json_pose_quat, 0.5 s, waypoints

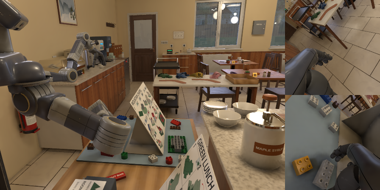R 421 -119 46, 5 -11 -99, 87 49 -1, 77, tips 15 0 124, 24 93 125, 6 93 125, -10 40 66, -22 39 60. L 620 470 357, 0 0 -100, -94 -34 0, 96, tips 15 12 123, 21 -106 124, 4 -106 125, -13 -107 122, -28 -104 102. Base. Camera 15 -914 548, 56 77 -29, 80 -60 -3
{"right": {"position": [0.421, -0.119, 0.046], "rotation": [0.051, 0.506, 0.861, -0.033], "gripper": 0.077, "thumb": [0.015, 0.000, 0.124], "index": [0.024, 0.093, 0.125], "middle": [0.006, 0.093, 0.125], "ring": [-0.010, 0.040, 0.066], "little": [-0.022, 0.039, 0.060]}, "left": {"position": [0.620, 0.470, 0.357], "rotation": [0.001, 0.818, -0.575, 0.000], "gripper": 0.096, "thumb": [0.015, 0.012, 0.123], "index": [0.021, -0.106, 0.124], "middle": [0.004, -0.106, 0.125], "ring": [-0.013, -0.107, 0.122], "little": [-0.028, -0.104, 0.102]}, "base": [0.000, 0.000, 0.000]}

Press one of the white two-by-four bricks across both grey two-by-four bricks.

{"right": {"position": [0.422, -0.119, 0.029], "rotation": [0.053, 0.508, 0.859, -0.031], "gripper": 0.045, "thumb": [0.015, 0.017, 0.124], "index": [0.024, 0.077, 0.125], "middle": [0.006, 0.077, 0.125], "little": [-0.021, 0.039, 0.059]}}
